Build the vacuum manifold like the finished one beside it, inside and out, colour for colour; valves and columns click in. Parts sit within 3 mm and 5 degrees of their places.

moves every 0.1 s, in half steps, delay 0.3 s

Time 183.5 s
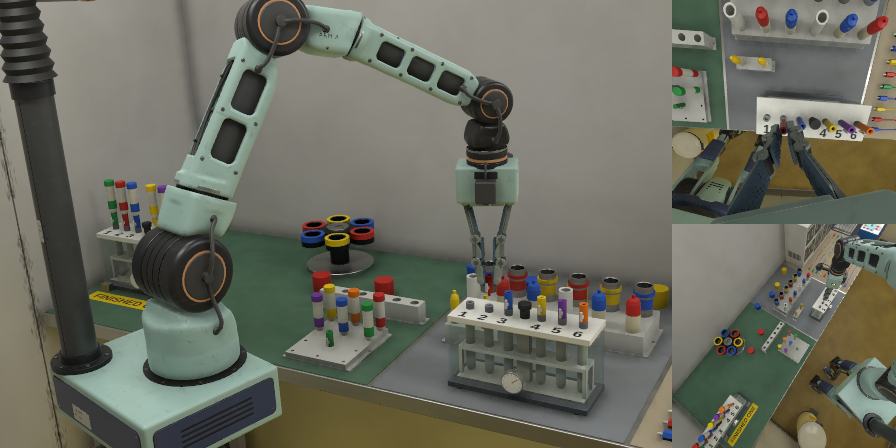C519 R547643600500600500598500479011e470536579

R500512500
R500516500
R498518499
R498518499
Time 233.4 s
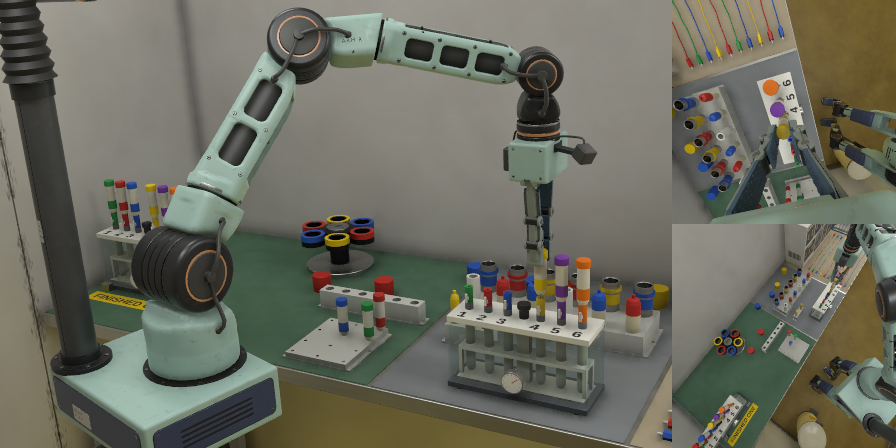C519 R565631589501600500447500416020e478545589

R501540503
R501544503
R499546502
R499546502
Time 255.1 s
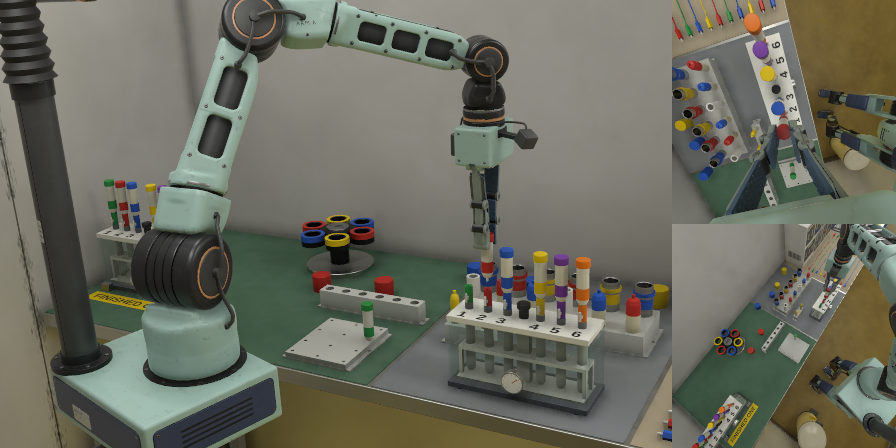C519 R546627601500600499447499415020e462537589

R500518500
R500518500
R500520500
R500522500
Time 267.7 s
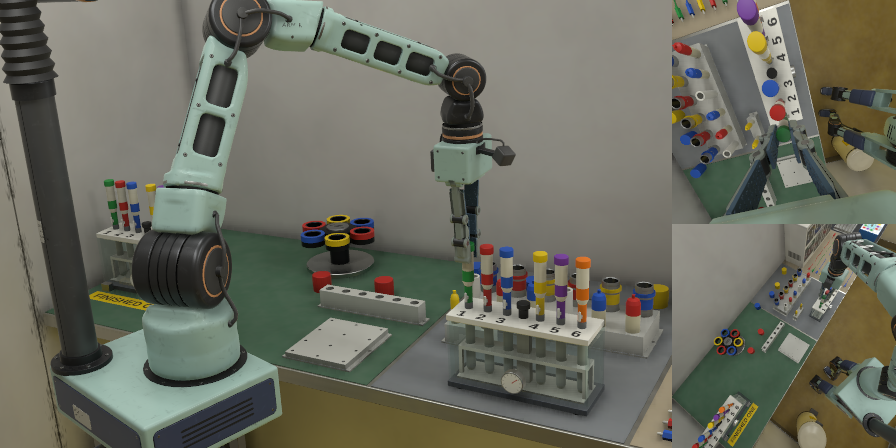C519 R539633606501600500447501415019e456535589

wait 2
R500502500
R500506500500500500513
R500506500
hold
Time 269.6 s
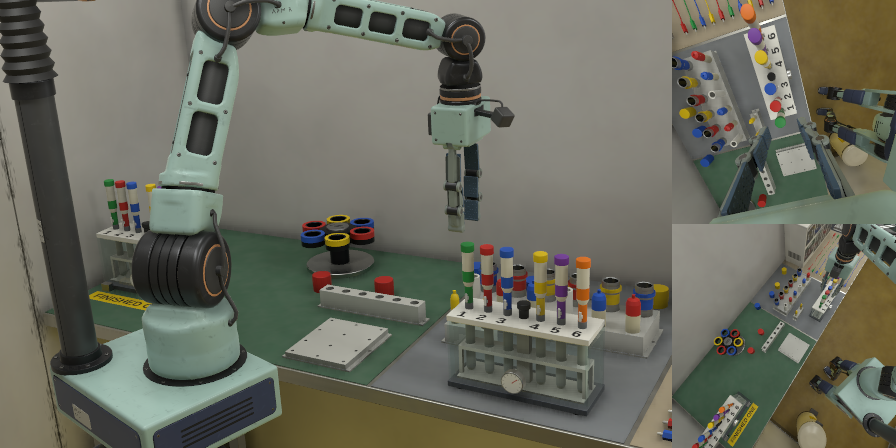C519 R538616603501600501447501415055e453531582

R485486455
R490492474
R495496488
hold
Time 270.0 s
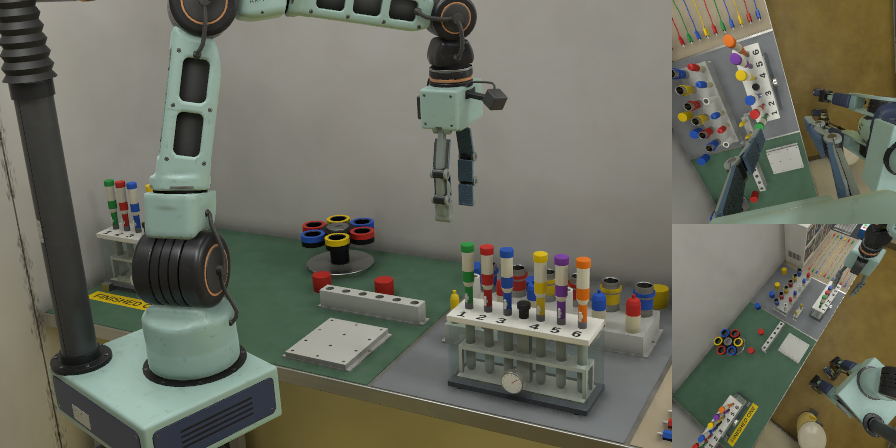C519 R533608588501600501447501415070e447526569

hold
hold
hold
hold
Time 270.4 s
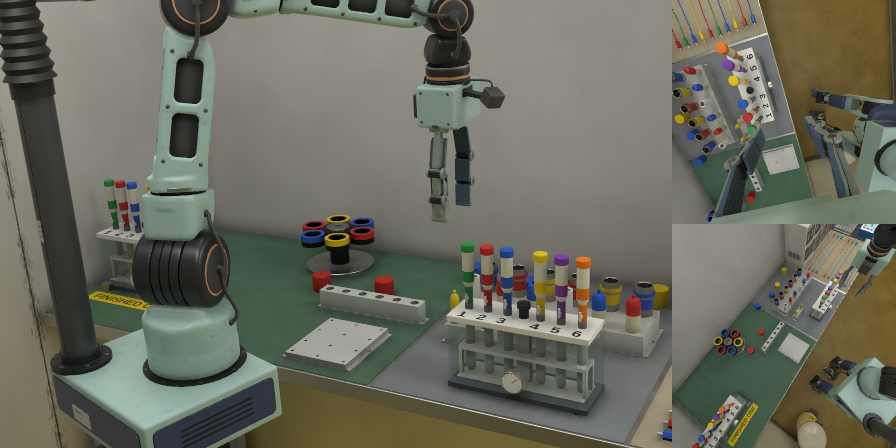C519 R532606584501600501447501415070e446525566

hold
hold
hold
hold
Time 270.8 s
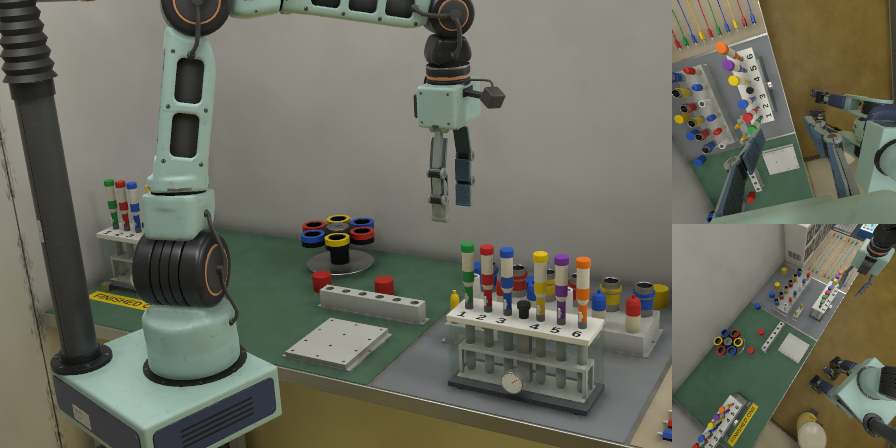C519 R532606584501600500447501415070e446525566

hold
hold
hold
hold
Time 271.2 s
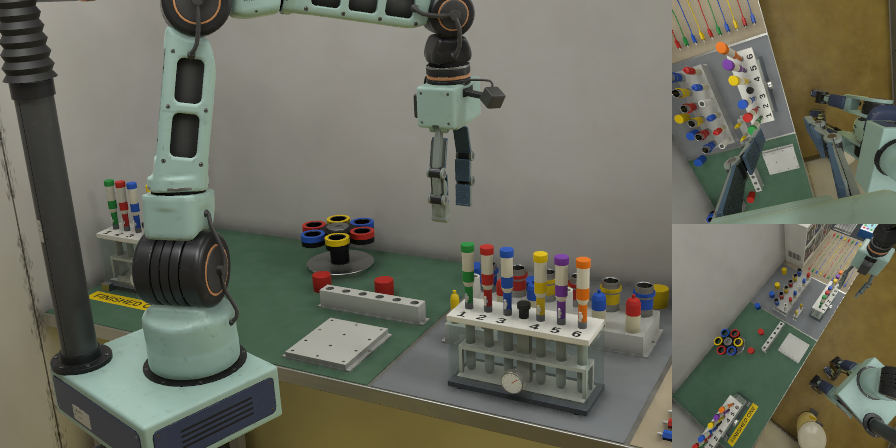C519 R532606584501600500447501415070e446525566

done
